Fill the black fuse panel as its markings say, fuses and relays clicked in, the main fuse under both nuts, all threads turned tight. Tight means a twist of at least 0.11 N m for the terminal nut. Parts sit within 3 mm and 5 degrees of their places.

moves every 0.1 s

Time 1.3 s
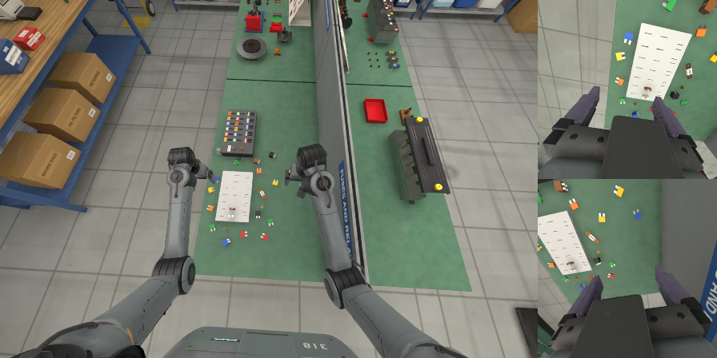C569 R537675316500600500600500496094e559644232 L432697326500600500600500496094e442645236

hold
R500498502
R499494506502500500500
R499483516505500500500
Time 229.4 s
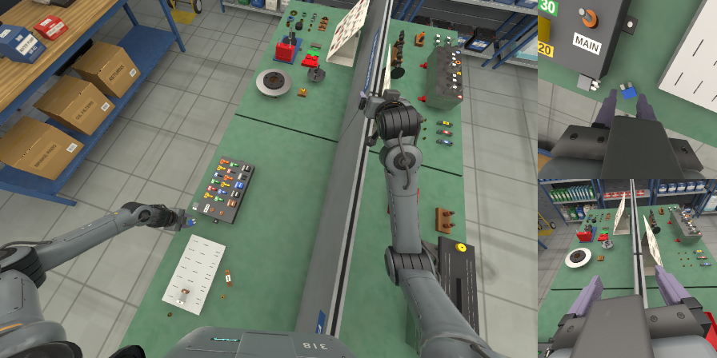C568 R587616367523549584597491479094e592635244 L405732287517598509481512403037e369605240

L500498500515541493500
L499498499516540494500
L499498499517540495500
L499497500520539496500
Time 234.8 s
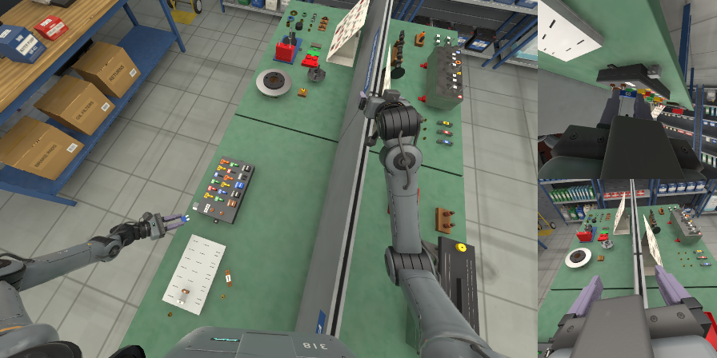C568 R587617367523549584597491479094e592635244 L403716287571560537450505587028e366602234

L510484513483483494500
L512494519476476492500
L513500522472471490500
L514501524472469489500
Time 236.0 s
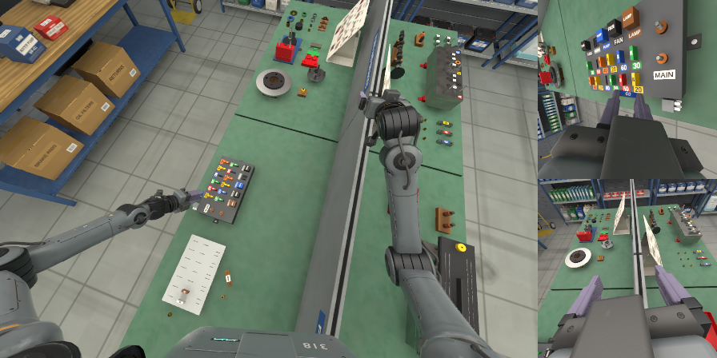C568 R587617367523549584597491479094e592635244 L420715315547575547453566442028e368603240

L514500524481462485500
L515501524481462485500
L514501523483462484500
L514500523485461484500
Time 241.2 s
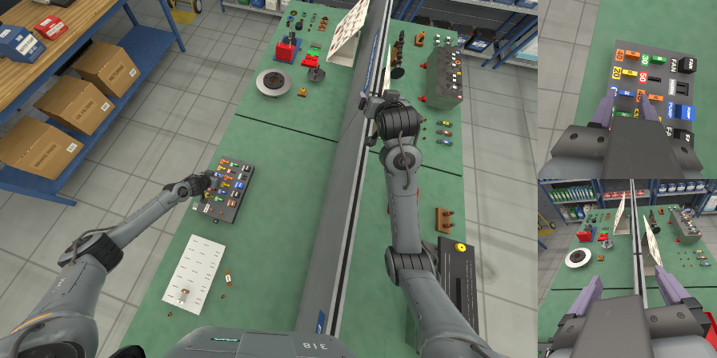C568 R587617367523549584597491479094e592635244 L437723343519582554594499467044e393627249

L492477491498510508500e478482501
L485489481496519514500e479479505
L480497475494527519500
L477501470492533521500
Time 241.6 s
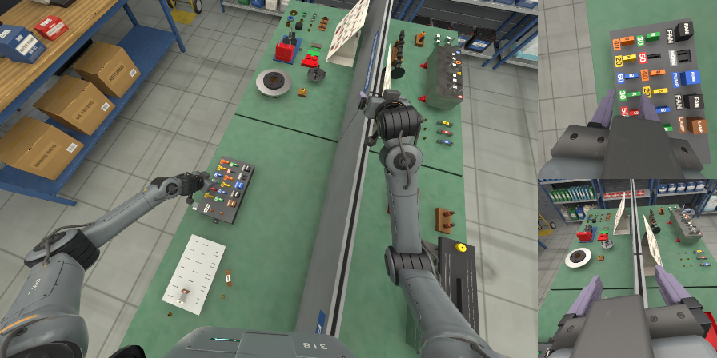C568 R587616367523549584597491479094e592635244 L430718335515589543577516438044e384618250

L475502467490537521500
L473502466489539520500
L473503466489540517500
L474505466488541515500
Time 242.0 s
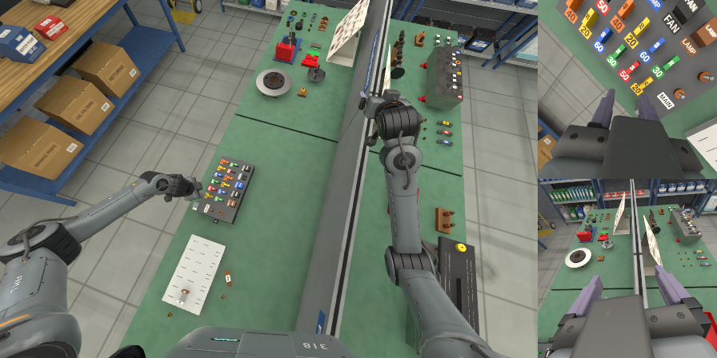C568 R587616367523549584597491479094e592635244 L418719320508597521523519405044e379610252

L475512467487539512500
L477522470487536509500
L482528476490529507500
L488527485493520504500
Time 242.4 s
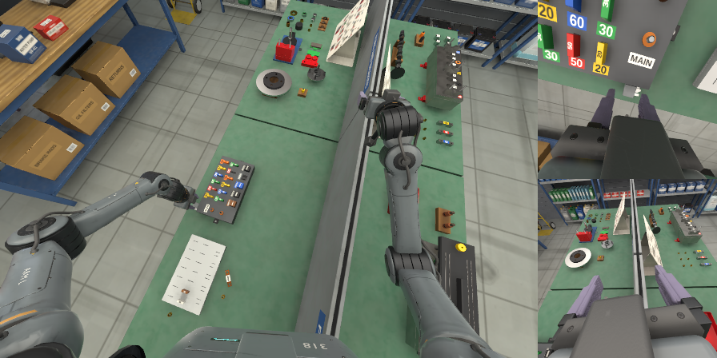C568 R587616367523549584597491479094e592635244 L409729308501600502473502404044e382609256

L494521492496511502500
L498512497
L500505499
hold
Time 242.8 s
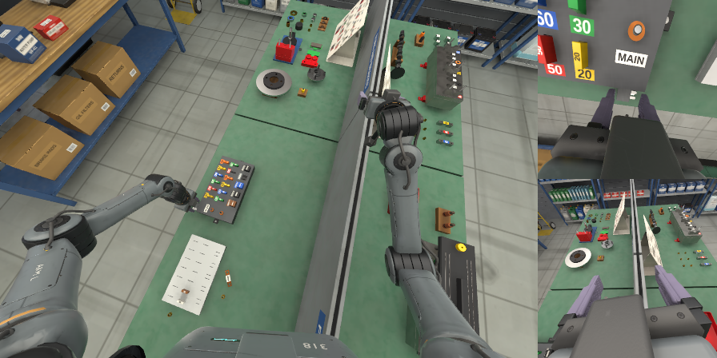C568 R587616367523549584597491479094e592635244 L408733306500600500467500405044e385612258

L500500501
hold
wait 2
L500502500
L499505500
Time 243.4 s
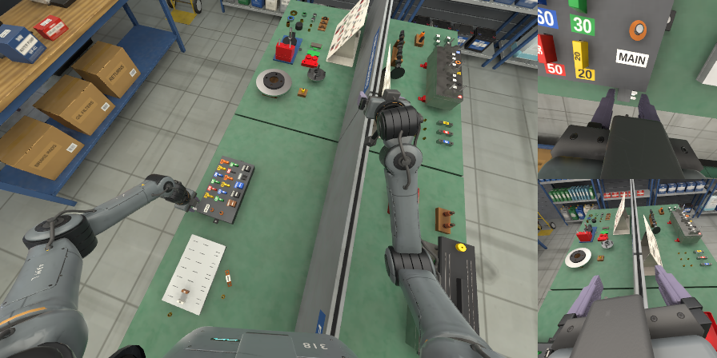C568 R587616367523549584597491479094e592635244 L408734307500600500468500405044e385612258

L499511500
L499515500
L500516500
L500513500
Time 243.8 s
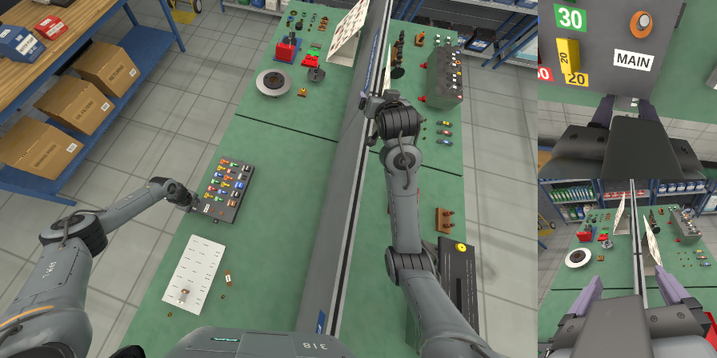C568 R587616367523549584597491479094e592635244 L408740307500600500468500405044e389616259

L500509500
hold
L500501500500499500500
hold
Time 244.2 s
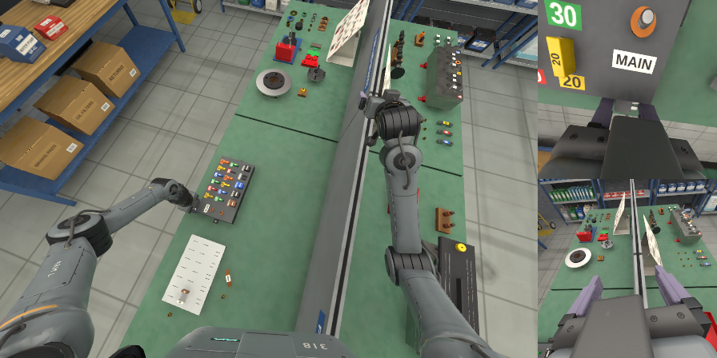C568 R587616367523549584597491479094e592635244 L408742307500600500468500405044e391617259

hold
hold
L500500500500500500496
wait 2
L500500500500500500496
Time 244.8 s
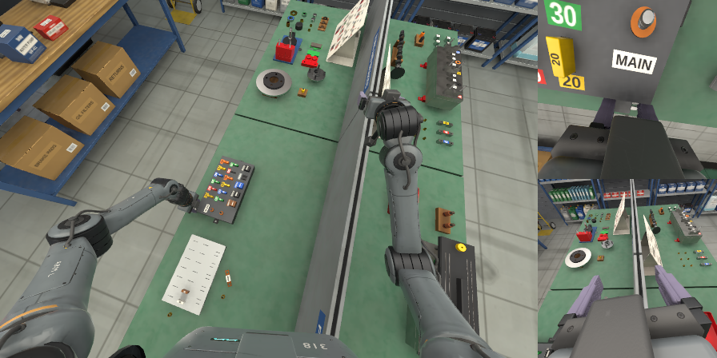C568 R587616367523549584597491479094e592635244 L408742307500600500469500405040e391617259

hold
L500500500500500500496
hold
L500500500500500500496
L500498500
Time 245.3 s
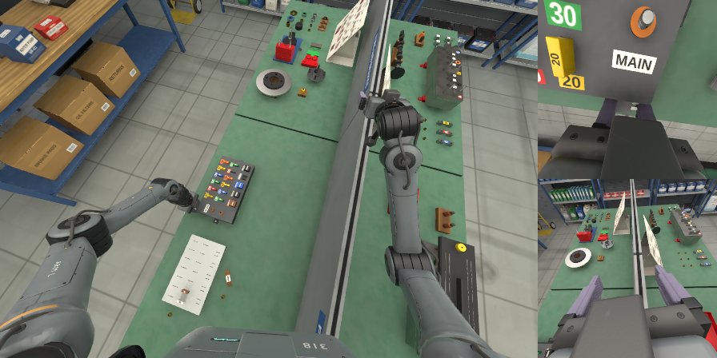C568 R587616367523549584597491479094e592635244 L408742307500600500469500405035e391617259

L500493500
L500480500500501500500
L499465500500502500500e476477498
L499456498500508500500
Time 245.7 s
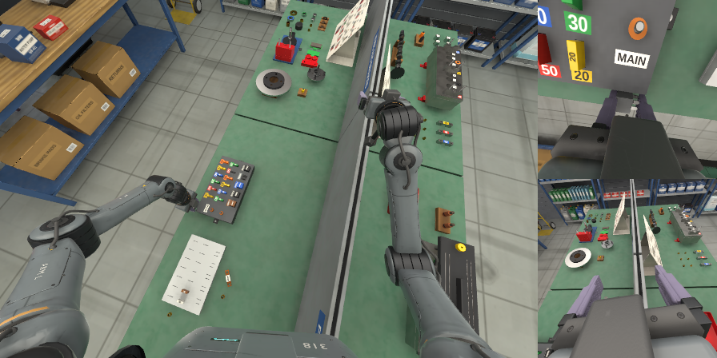C568 R588616367523549584597491479094e592635244 L408733307500600500467500406035e385611258

L499457495499517500500
L499468491499528499500
L498483489500539499500
L498494487500544500500
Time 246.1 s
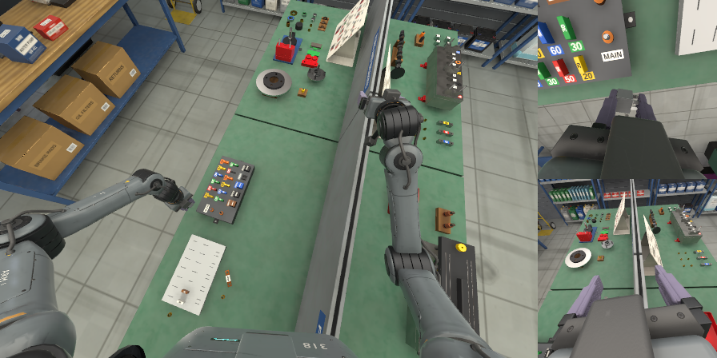C568 R587616367523549584597491479094e592635244 L407719303500600500432500427035e376601256

L498499486500546500500
L498500487500547500500
L498500487500546500500
L498500487500546500500
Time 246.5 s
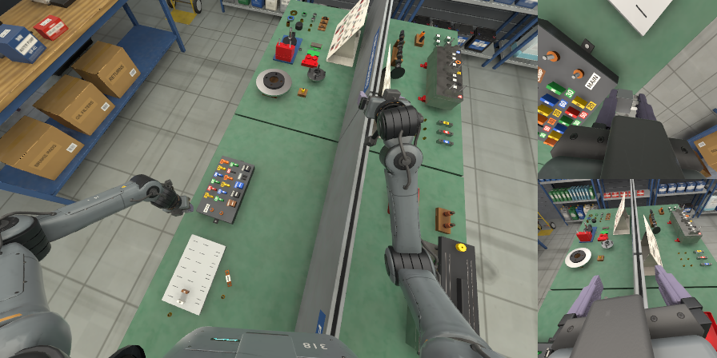C568 R587616367523549584597491479094e592635245 L406719297500600500401500488035e373598254

L498501486500547500500e496490501
L498507486500547500500
L498516487500546500500
L498528487500544500500
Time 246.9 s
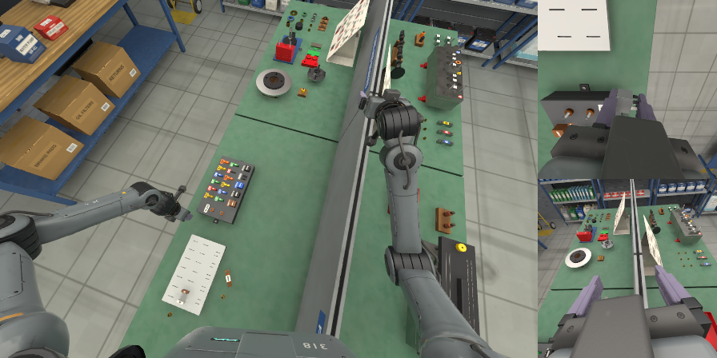C568 R587616367523549584597491479094e592635244 L406722291500600500417500555035e373596255

L498538488500541500500
L499539491500533500500
L500533495500520500500
L499523497500510500500
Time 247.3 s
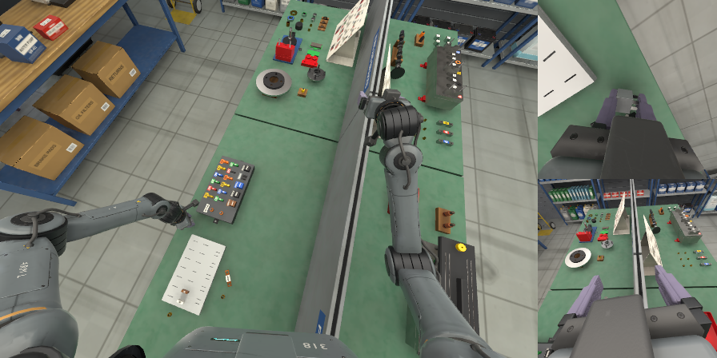C568 R588616367523549584597491479094e592635245 L405738287500600500452500588035e379604258

L500513499
L500505500
hold
hold
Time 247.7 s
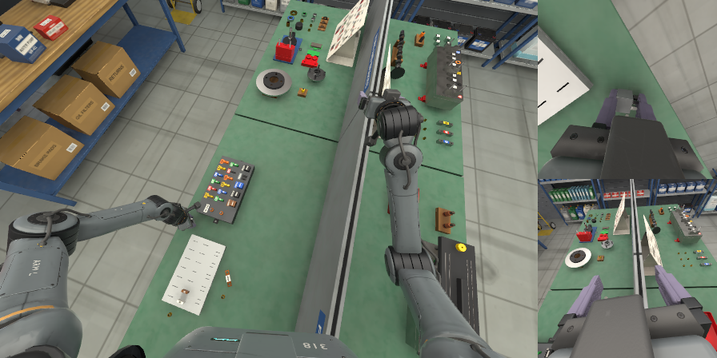C568 R587616367523549584597491479094e592635244 L405742287500600500455500589035e381606259

L500500500500500500510
L500500500500500500507
hold
hold
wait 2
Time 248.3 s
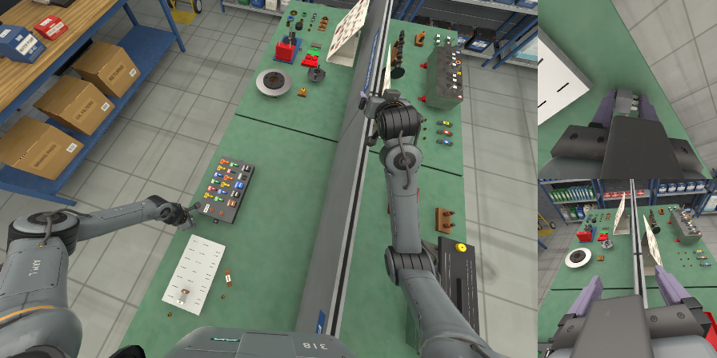C568 R587616367523549584597491479094e592635244 L405742287500600500455500589042e381606259

L500497500
L500491500
L499483500
L500476500
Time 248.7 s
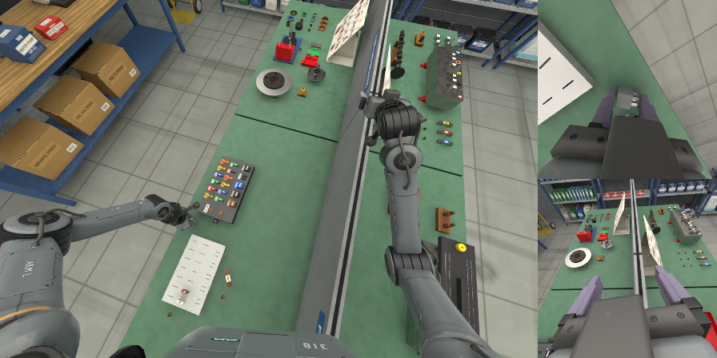C568 R587616367523549584597491479094e592635244 L405738287500600500455500589042e379603258

L500478500503495501500
L500487500506488502500
L501496499511479503500
L501498499517470504500
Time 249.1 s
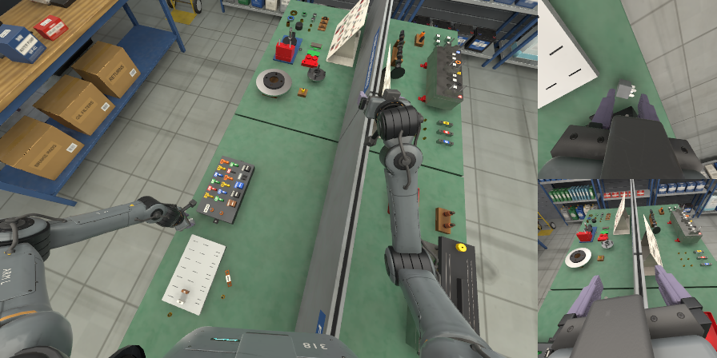C568 R587616367523549584597491479094e592635244 L405731287496600509440490579042e374600254

L501497498521464503500
L501496498524462500500e494508482
L501496499526462497500e498511484
L501495498528463495500e502516485
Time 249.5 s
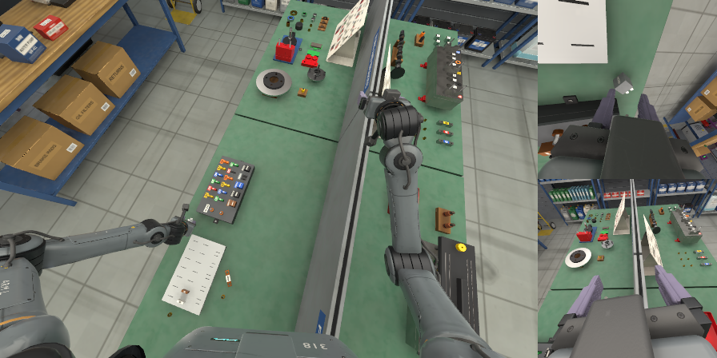C568 R587616367523549584597491479094e592634244 L405730286482591537408471527042e371603245

L501495498529466492500
L502496498529469490500
L501496498527473490500
L501497498524478490500
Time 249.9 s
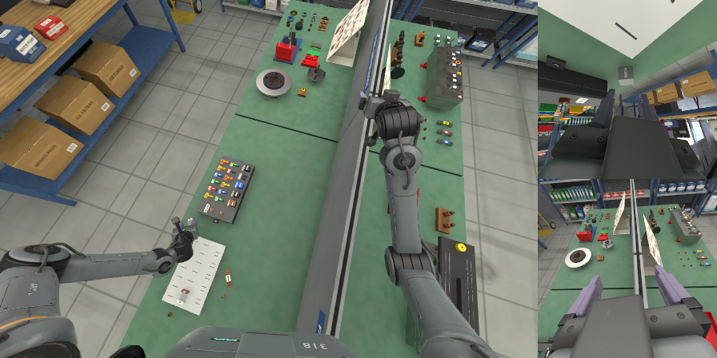C568 R588617367523549584597491479094e592635244 L406728285469574560406485471042e376614242

L501501499520484491500
L501508500512492495500
L501511500505497499500
L500508501
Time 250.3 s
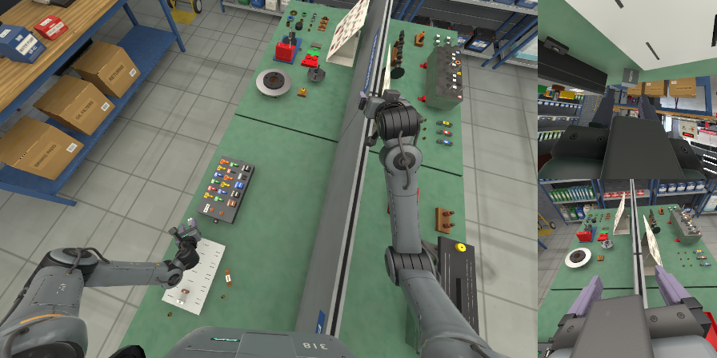C568 R587617367523549584597491479094e592635244 L406730285465564568411500454042e383623240

L500505501
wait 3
L500500500
hold
hold
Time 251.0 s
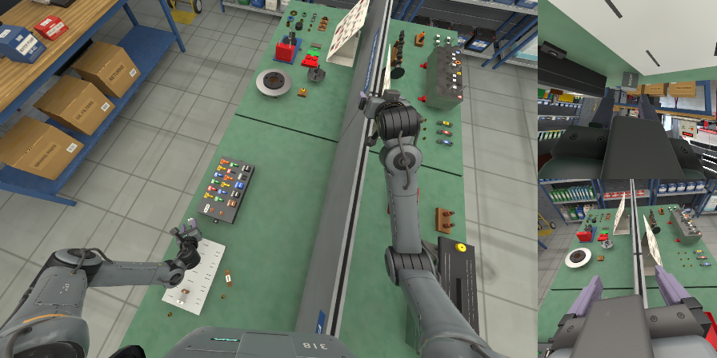C568 R587617367523549584597491479094e592635244 L406732285465564568411500454042e384624240

L500502500500501500496
L500505500
L500511499
L500516499
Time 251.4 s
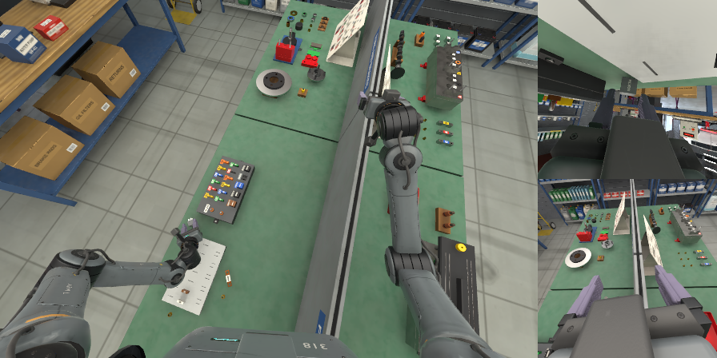C568 R587617367523549584597491479094e592635244 L406735285465564569411500455040e385625239

L500517500
L500514500500500499497
L500509500
L500504500
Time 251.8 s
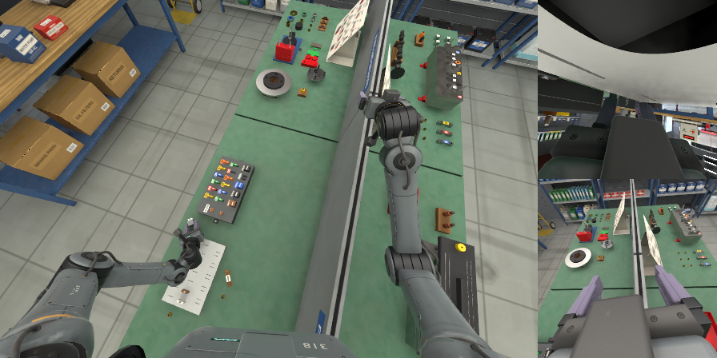C568 R587616367523549584597491479094e592635244 L406740285466564569411500455035e388629238

hold
hold
L500501500500500500465
hold
hold
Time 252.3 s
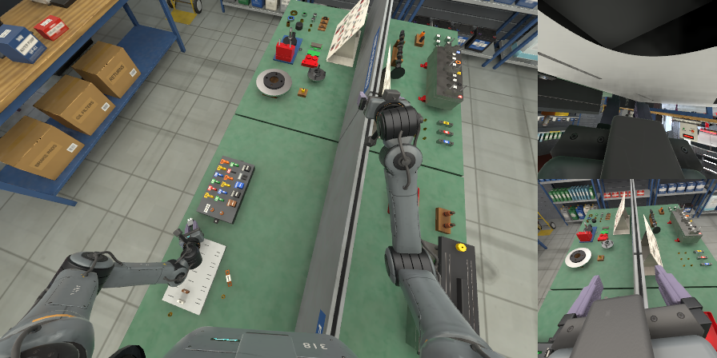C568 R587617367523549584597491479094e592635244 L405740285465564569411500455027e389629238

hold
hold
L501498501
L501492501
L500477501
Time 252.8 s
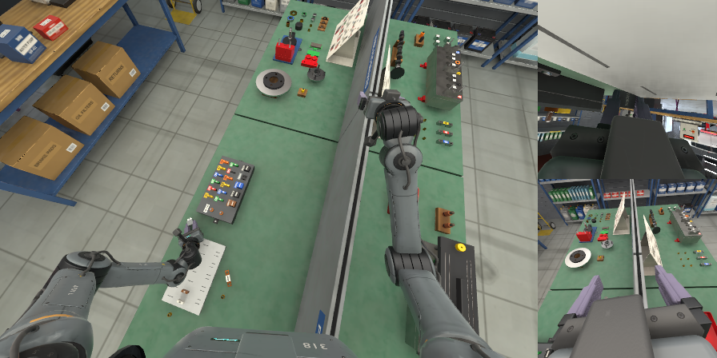C568 R588616367523549584597491479094e592635244 L406737285466564569411500455027e387628238

L500463500e481479510
L500455501e479475510
L501453502501499499500e480475507
L507463507502495493500
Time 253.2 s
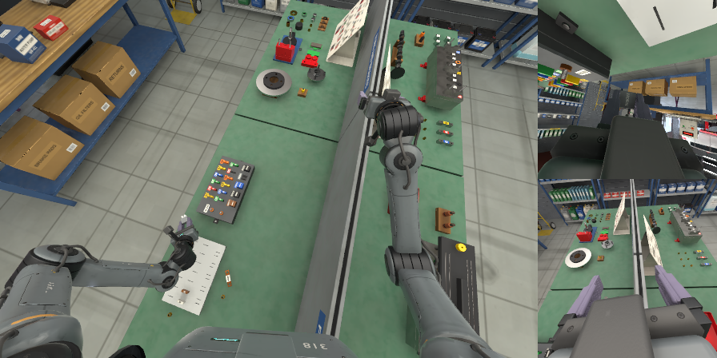C568 R587616367523549584597491479094e592635244 L407718285466565568411503454027e379617242

L514476514504491486500
L524488523507486477500
L531497529508481470500
L535501532507478466500
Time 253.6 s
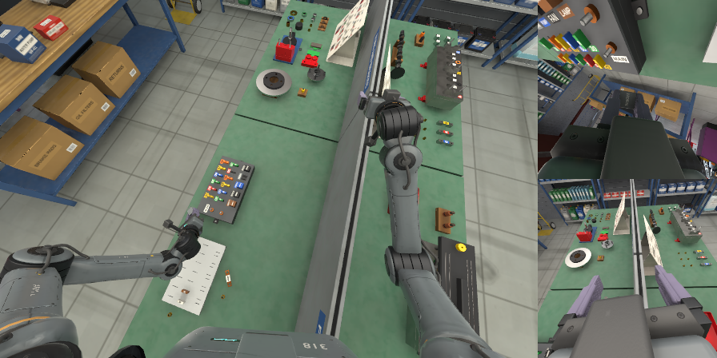C568 R587616367523549584597491479094e592635244 L418714296475569568433538437027e376614241

L536501533506477465500
L536500533505476464500
L537500533504475464500
L537500533502474464500
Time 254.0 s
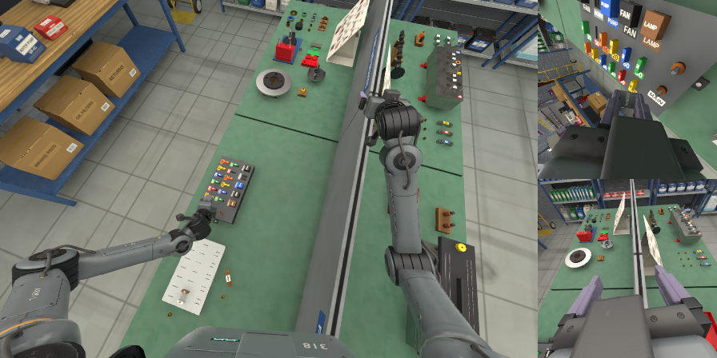C568 R587616367523549584597491479094e592635244 L434714311489574567488566425027e378618239

L537500534501474465500
L536500534500474465500e519517502
L536500533499474465500
L536500533497474465500
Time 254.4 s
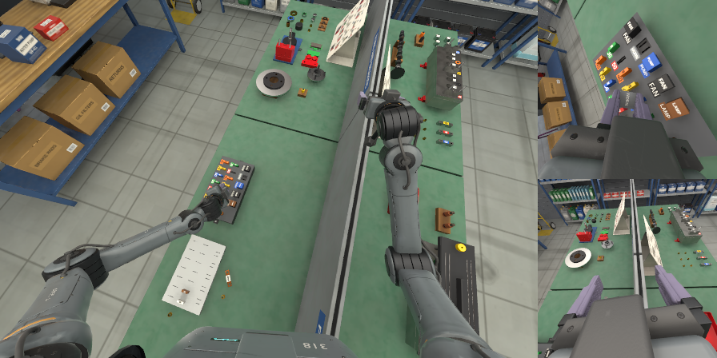C568 R587617367523549584597491479094e592635244 L450715326503576564551555433027e387626240

L537500532496474466500
L536499533495474467500
L534500532494475468500
L528505525494479474500
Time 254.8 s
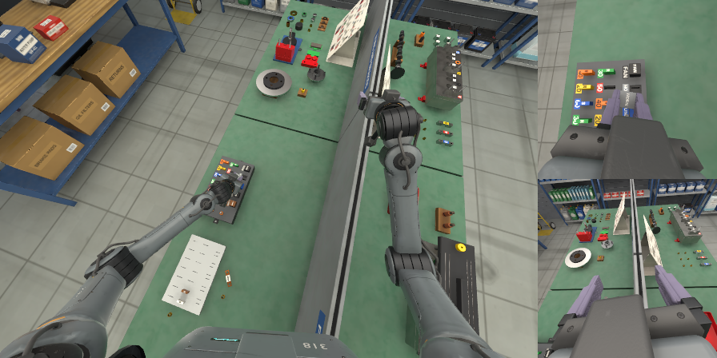C568 R587617367523549584597491479094e592635244 L465715340516577562590514458027e402636241

L521511518495485481500
L511515510497492489500
L504516505499496496500
L500512501
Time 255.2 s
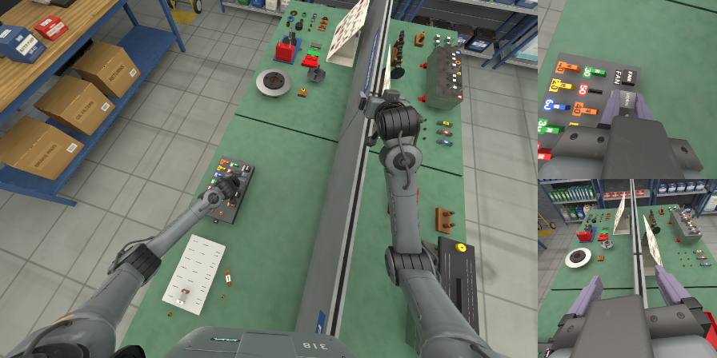C568 R587617367523549584597491479094e592635244 L469722344520577561595500469027e412640243

L501506500
L499502500
hold
hold
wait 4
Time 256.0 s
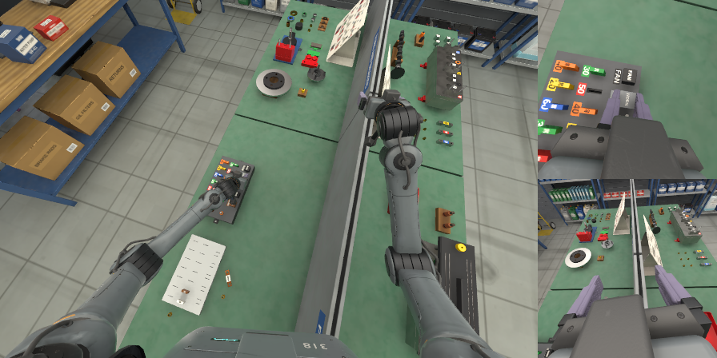C568 R587617367523549584597491479094e592635244 L469723344520577561595500469027e413640243

L500502500
L500504500
L500506500
L500508500
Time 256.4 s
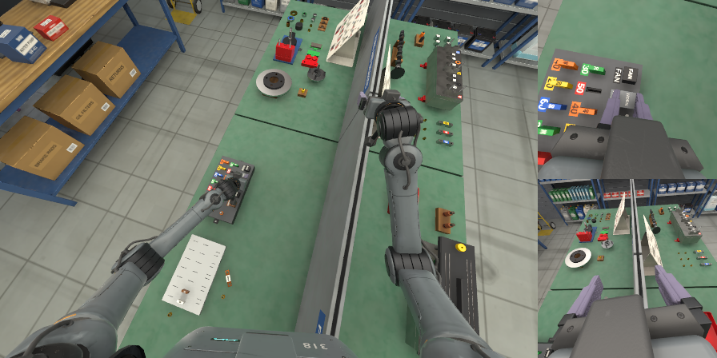C568 R587617367523549584597491479094e592635244 L469725344520577561595500469027e414640243

L500509499
L500510498
L500511498
L499513497
